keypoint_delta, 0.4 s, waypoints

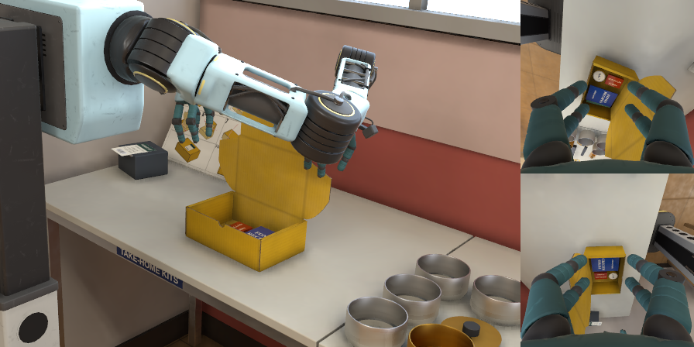R 163 472 1359, -17 98 10, -67 -4 -74, 52, tips 19 -34 131, 19 34 131, -19 34 131, -19 -34 131. L -130 491 1585, 12 99 -10, 37 5 93, 53, tips 19 35 131, 19 -35 132, -19 -34 131, -19 34 131. Base. Camera 1520, 2 35 94, 100 -6 0

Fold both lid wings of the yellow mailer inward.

R500500500503500504497500497t500500500i500500500m500500500r500500500 L486482552519496472481500506t500500500i500500500m500499500r500501500 B500500500
